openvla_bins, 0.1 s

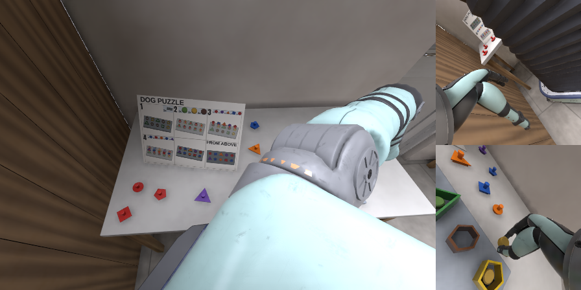R 496 41 790, -2 60 80, -32 -77 56, 9, tips 12 24 104, 13 53 105, 6 37 55. L -258 641 337, -3 60 80, 5 80 -60, 81, tips 13 10 103, 18 -89 104, 3 -90 105. Base. Head -55 52. Camera 1475, 2 -60 -80

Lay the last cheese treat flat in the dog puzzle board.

133 141 117 129 123 119 0 128 128 128 128 128 128 128 129 127 128 128 128 128 128 128 255 128 128 128 128 128 128 128 128 128 128 128 128 128 128
